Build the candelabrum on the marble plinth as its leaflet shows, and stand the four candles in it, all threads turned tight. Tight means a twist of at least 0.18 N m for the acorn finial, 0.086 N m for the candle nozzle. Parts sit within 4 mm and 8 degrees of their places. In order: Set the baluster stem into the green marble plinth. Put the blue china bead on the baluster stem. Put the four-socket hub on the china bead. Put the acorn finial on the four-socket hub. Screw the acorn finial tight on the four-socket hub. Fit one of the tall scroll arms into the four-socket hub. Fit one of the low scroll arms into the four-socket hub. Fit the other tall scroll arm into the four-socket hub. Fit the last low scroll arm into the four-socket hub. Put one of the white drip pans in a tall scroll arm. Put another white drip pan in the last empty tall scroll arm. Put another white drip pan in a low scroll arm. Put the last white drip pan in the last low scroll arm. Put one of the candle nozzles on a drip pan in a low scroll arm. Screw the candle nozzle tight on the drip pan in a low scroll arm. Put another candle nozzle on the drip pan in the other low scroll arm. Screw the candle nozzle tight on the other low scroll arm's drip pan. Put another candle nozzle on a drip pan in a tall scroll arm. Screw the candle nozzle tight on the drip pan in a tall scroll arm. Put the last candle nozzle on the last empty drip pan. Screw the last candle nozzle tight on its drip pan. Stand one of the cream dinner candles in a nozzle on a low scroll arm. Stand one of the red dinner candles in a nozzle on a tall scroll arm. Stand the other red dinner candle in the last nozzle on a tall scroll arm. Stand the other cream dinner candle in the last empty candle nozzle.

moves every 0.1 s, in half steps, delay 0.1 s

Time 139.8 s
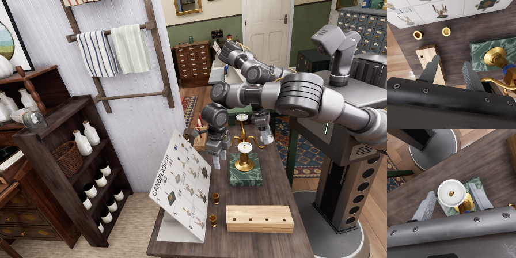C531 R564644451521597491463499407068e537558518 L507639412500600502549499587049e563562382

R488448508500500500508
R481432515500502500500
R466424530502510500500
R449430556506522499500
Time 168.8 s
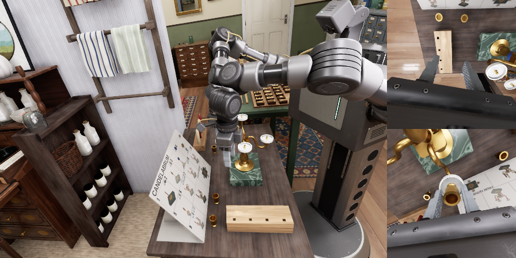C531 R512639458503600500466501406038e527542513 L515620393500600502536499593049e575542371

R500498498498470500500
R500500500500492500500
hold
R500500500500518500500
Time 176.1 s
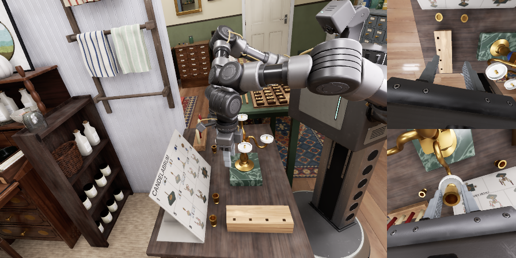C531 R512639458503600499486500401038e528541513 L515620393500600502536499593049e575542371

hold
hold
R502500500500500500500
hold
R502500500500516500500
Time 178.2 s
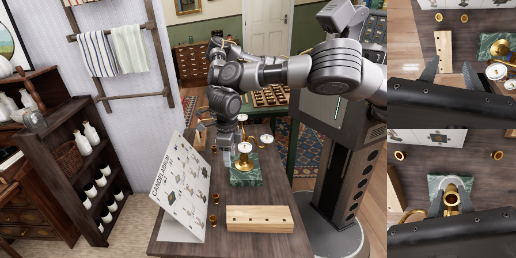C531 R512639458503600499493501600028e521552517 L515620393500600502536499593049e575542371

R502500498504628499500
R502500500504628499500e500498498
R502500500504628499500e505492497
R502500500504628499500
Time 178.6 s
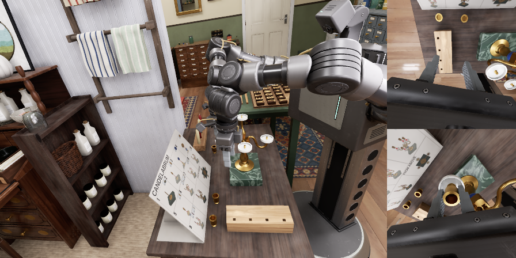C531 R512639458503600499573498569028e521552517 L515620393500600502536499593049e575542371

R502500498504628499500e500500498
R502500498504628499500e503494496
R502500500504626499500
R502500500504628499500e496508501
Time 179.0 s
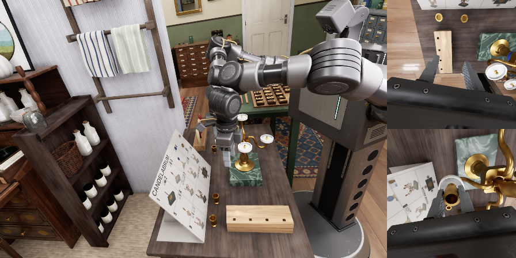C531 R512639458503600500599497488028e522551516 L515620393500600502536499593049e575542371

R502500500504628499500e500496498
R502500500504616499500
R502500500502594498500
R500500500502564498500e498506502
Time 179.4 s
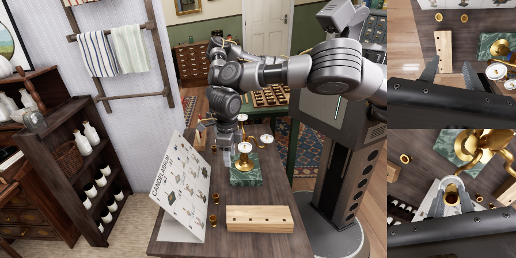C531 R512639458503600500558498419028e521551516 L515620393500600502536499593049e574542371

R500500500500530500500
hold
R500500500500502500500
R500500500
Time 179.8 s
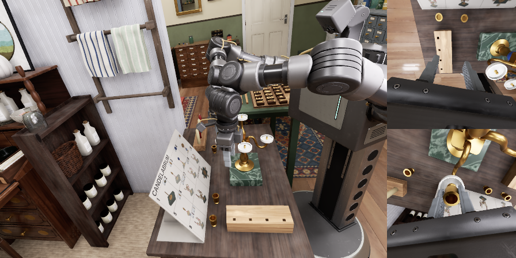C531 R512639458503600500541498409028e521552517 L515620393500600502536499593049e575542371

hold
R500500500500498500510
hold
R500500500500500500500
hold
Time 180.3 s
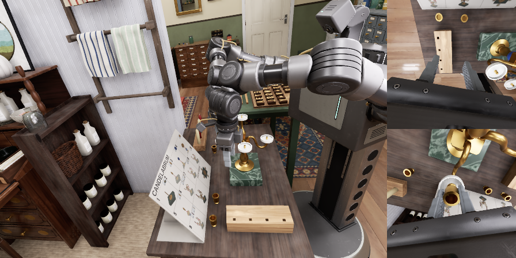C531 R512639458503600500541498409034e521552517 L515620393500600502536499593049e575542371

R502500500500496500500
R502498500500470500500
R500498498498440500500
R500500498496410501500
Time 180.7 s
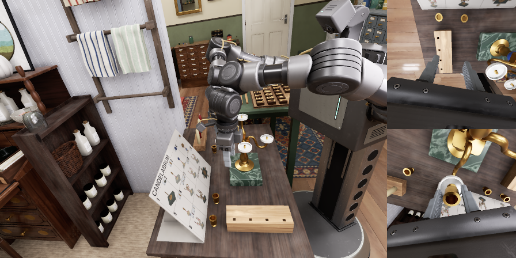C531 R512639458503600500547498412038e521552517 L515620393500600502536499593049e575542371

R500500500496392501500e509484496
R500500502496382501500
R500498500498382500500
R502500500498382500500e510482492
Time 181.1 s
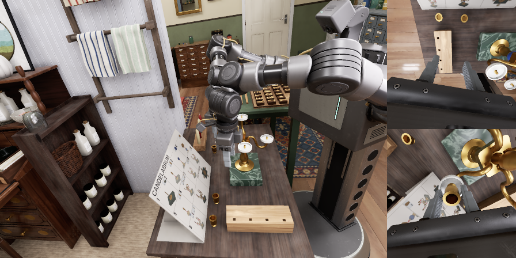C531 R512639458503600499592497462038e523550516 L515620393500600502536499593049e575542371

R500498498496380501500
R500500500496380501500
R502500500496384501500e509482494
R502500500496400499500
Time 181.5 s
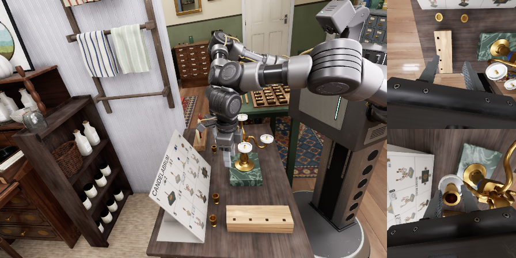C531 R512639458503600500591497541038e524547515 L515620393500600502536498593049e575542371

R500498500498426500500
R500500500498458500500
hold
hold
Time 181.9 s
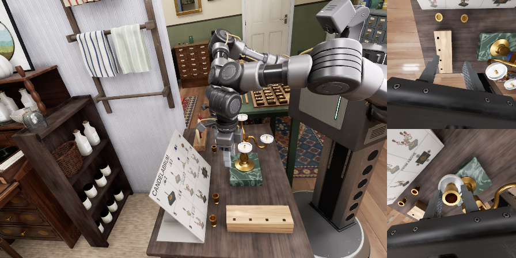C531 R512639458504600500556498583038e525544514 L515620393500600502536499593049e575542371

R500498500500500500479
hold
hold
R500500500
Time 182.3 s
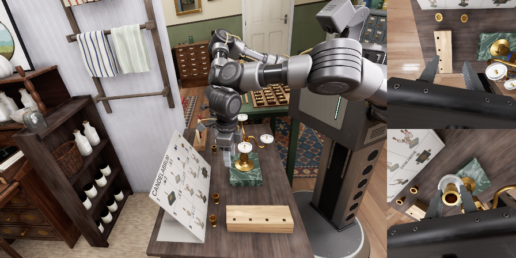C531 R512639458504600499555498583028e525544514 L515620393500600502536499593049e575542371

R500500500500504500500
R500500500502528500500
R500500500502558500500
R500500500504586501500e495508503
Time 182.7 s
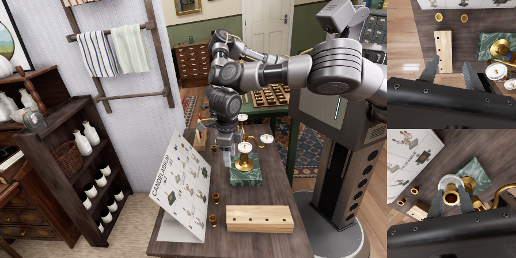C531 R512639458504600500561498580028e525545514 L515620393500600502536499593049e575542371

R500500500504602501500
R500500500504610501500
R500502502504608501500e493514507
R500502502502592498500
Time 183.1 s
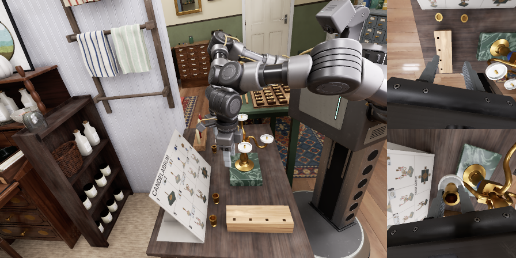C531 R512639458503600500597497525028e524547515 L515620393500600502536499593049e575542371

R500500500502574498500
R502500500502556500500
R502500500502546500500
R502500500502542500500
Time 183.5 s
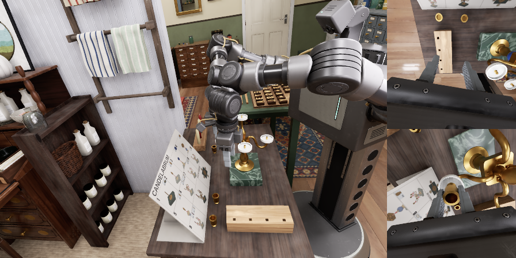C531 R512639458503600499597497476028e523549516 L515620393500600502536499593049e575542371

R502500500502542498500e498502498
R502500500502540498500
R502500498502538500500
R502500498500524500500
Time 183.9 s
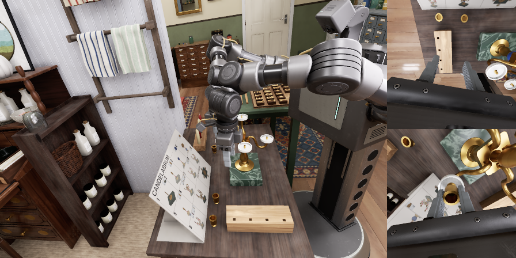C531 R512639458503600500584497445028e522550516 L515620393500600502536499593049e575542371

hold
hold
R502500498500502498500
hold
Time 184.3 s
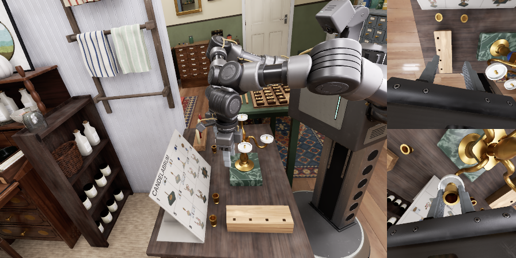C531 R512639458503600500577498437028e522551516 L515620393500600502536499593049e575542371

hold
R502500498500500500513
hold
hold
hold
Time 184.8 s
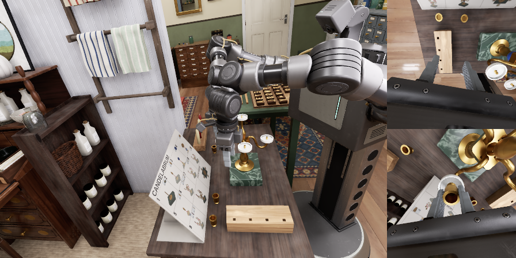C531 R512639458503600500577498436033e522551516 L515620393500600502536499593049e575542371

hold
hold
R500490500
R500474500
R498452502498496500500
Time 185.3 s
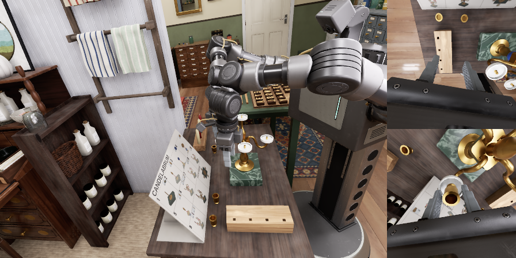C531 R512639458503600500577498436041e522551516 L515620393500600502536499593049e575542371

R495436505498490500500
R487440514500472500508e524458513
R481466527500450500500e519470516
R475496536498432502500e510486522
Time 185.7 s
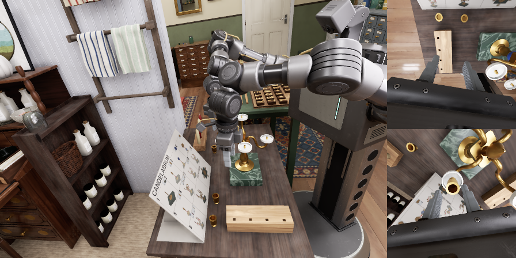C531 R511628459503600499582497443041e526544518 L515620393500600502536499593049e575542371

R472512540498424502500
R475520538498422502500
R477524534498422502500
R482530531498422502500
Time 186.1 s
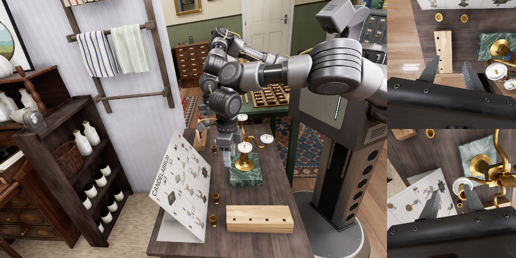C531 R505629467503600499599497489049e527543523 L515620393500600502536499593049e575542371

R483536525500422502500e496508509
R486538520500426502500e493516507
R489538514500434502500e486528510
R494532511498448500500
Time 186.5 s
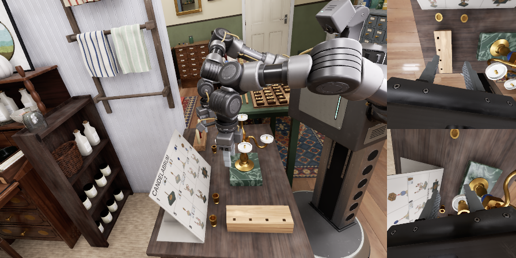C531 R502636472502600500591498541049e526545526 L515620393500600502536499593049e575542371

R497524508500462500500
R497514504500476500500
hold
hold
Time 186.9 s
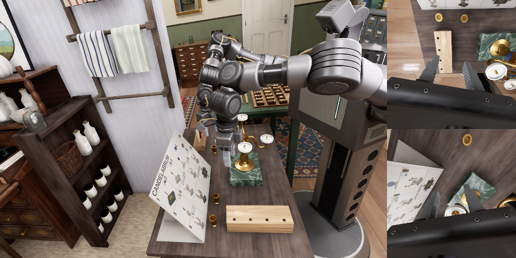C531 R501641474502600500576498565049e524549527 L515620393500600501536499593049e575542371

hold
hold
B500500495
B500500481
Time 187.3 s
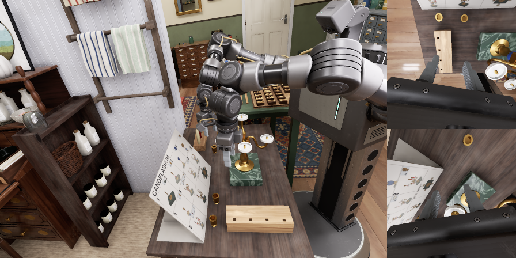C531 R501641474502600500575498566049e524549527 L515620393500600502536499593049e575542371

R502500502 L500500502 B500500462
B500500450
B500500450
B500500463
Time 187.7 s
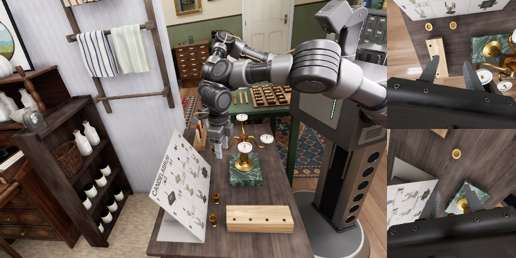C531 R503641490502600500582498557049e530549538 L508620408500600502546498589049e567542378

B500500482
R502498490 L502500490
hold
hold
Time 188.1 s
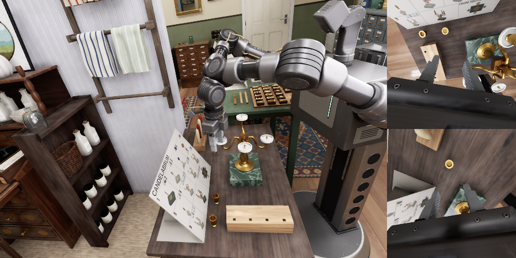C531 R505641496502600500585498553049e536549546 L506620415500600501550499587049e561542384

R499500504
hold
hold
hold
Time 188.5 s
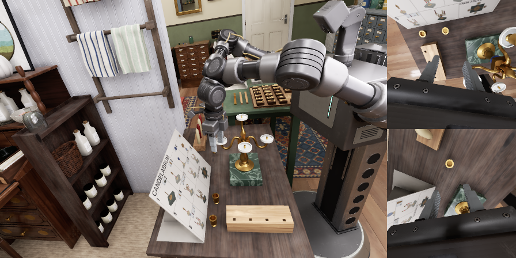C531 R505641496502600499585498553049e536549545 L506620415500600501550499587049e562542383

L498518498500490500500
L494538497500476500500
L491566496500460500500
L485584493500446500500
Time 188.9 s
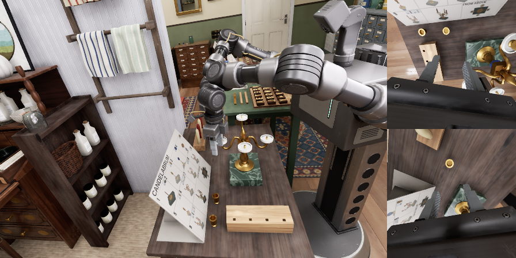C531 R505641496502600500585498553049e536549545 L505624414500600501540499591049e560545382

L483604493498434500500
L481614490498428500500
L481618492498426500500
L481618490500424500500
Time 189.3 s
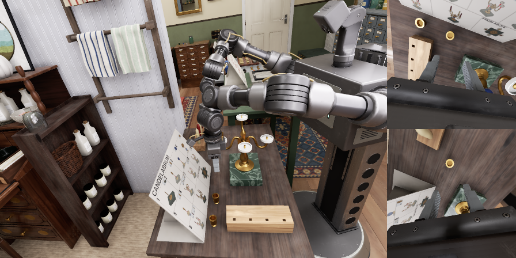C531 R505641496502600500585498553049e536549545 L502645413501600501496499600049e553559380

L481618492500426500500
L483610493500430502500
L487596495498444502500
L491578496498462502500
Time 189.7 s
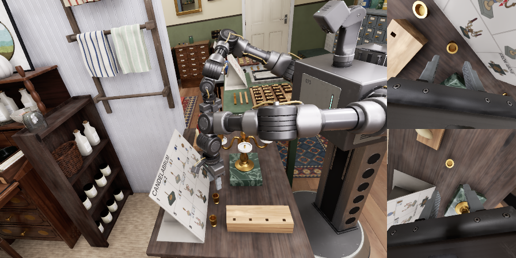C531 R505641496502600500585498553049e536549545 L498668411500600501448500586049e548578380

L496558497500480500500
L498542498
L500522500
hold
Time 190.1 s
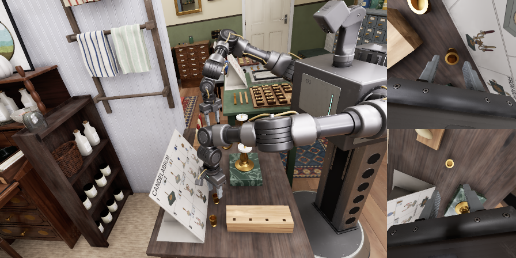C531 R505641496502600500585498553049e536549545 L498679411501600500438500578049e547589381

hold
hold
hold
L500512498
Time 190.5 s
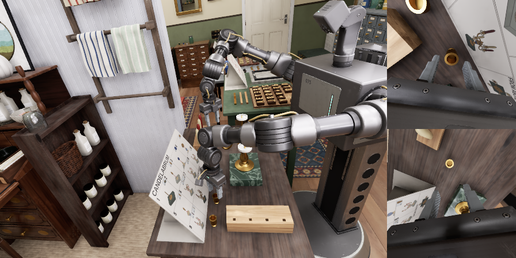C531 R505641496502600500585498553049e536549545 L498680411500600500438500578049e547589381

L500524500498500502500
L502536500
L500538502
L500536500
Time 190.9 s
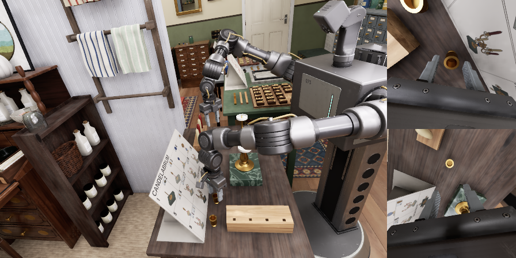C531 R505641496502600500585498553049e536549545 L498685411500600499438500578049e547592382

L500530500500500500468
L500518500
hold
L500500500
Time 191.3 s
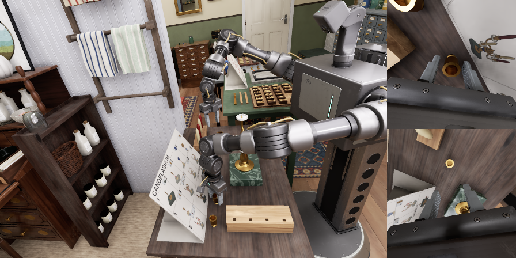C531 R505641496502600500585498553049e536549545 L497690411500600499438501578039e547596384

hold
hold
L500496500
L500480500
L502458500500498500500
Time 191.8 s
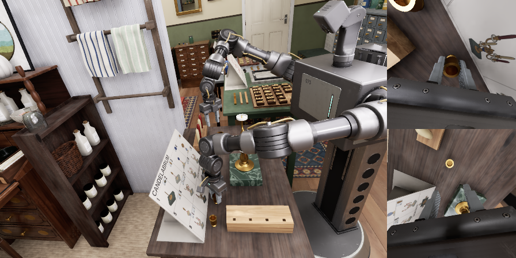C531 R505641496502600500585498553049e536549545 L497690411500600499438500578028e547596384

L503430507500490500500
L507408518502478500500e503434492
L509388528502464500500e506416501
L512380533500456500500e510404514
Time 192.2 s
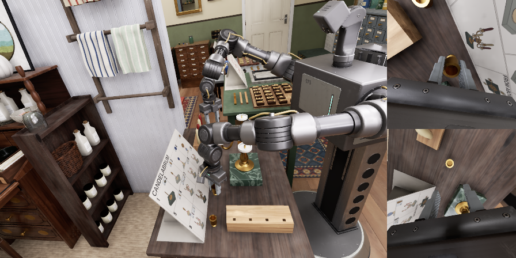C531 R505641496502600500585498553049e536549545 L498678412499600500433500574028e547588382

L513374537500452500500e516396523
L515376539500450500500e521398530
L519376540500448500500e527402529
L526380544500446500500e533402531
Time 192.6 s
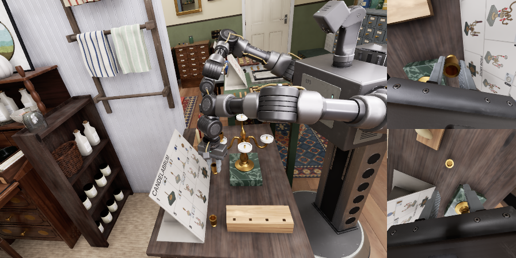C531 R505641496502600500585498553049e536549545 L501650421499600500411499545028e550568385

L542386546502440500500e539404521
L560400552502438500500e542412514
L582422554502436500500e542422502
L600444555502434500500e534440492
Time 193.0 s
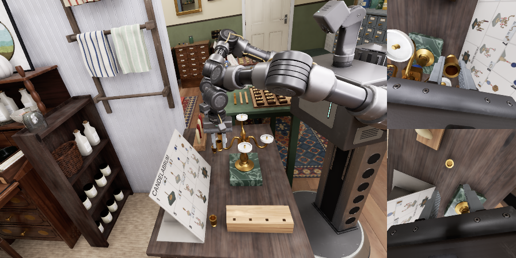C531 R505641496502600500585498553049e536549545 L510628430498600500400498505028e557549390

L612470553502438500500e525462486
L619490551502442500500e518472489
L619508549502446498500e509486496
L621516549502448498500e502498502
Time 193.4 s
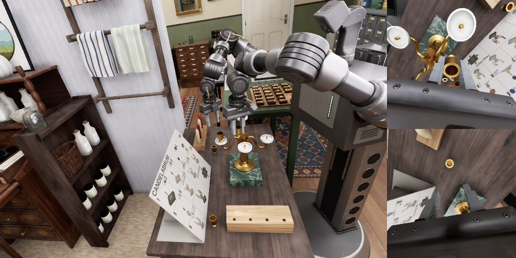C531 R505641496502600500585498553049e536549545 L529623440497600500405497469028e563539388

L620520547502452498500
L612520543502454500500
L591522535502462500500
L568528527502472500500
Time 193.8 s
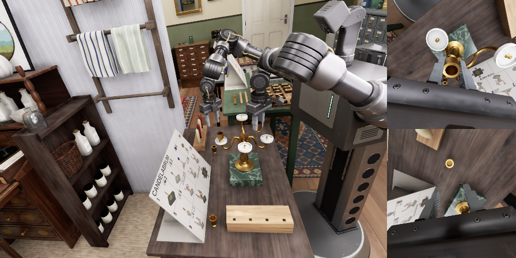C531 R505641496502600500585498553049e536549545 L555627450496600499424497436028e563539390

L536534515502486498500
L513534506
L502524502
hold
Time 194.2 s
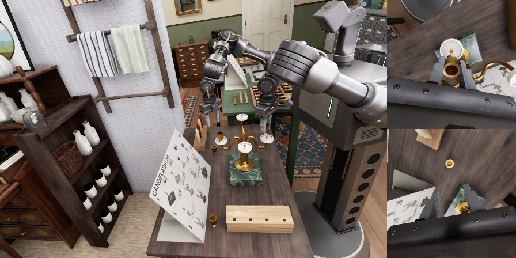C531 R505641496502600500585498553049e536549545 L561633453497600500430498429028e561543394

hold
hold
L502500498
L503502494
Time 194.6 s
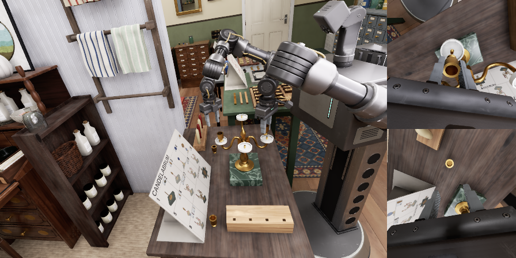C531 R505641496502600500585498553049e536549545 L562634453497600500430498429028e560544394

L507502493
L509502494500498500500
L509504496
L507506497
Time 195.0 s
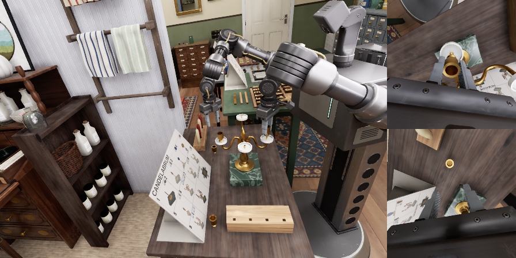C531 R505641496502600500585498553049e536549545 L563634452497600500430498429028e560544394

L504510499
L502510498e500500502
L500512498
L500510500
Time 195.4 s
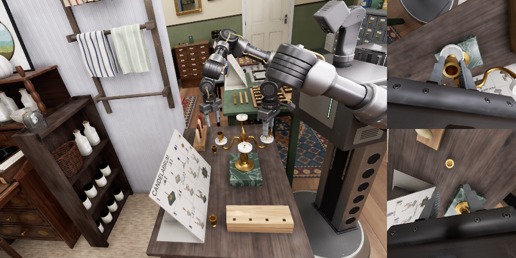C531 R505641496502600500585498553049e536549545 L564636451497600500430498429028e559545394

L500510500
L498510500
L500500500
hold
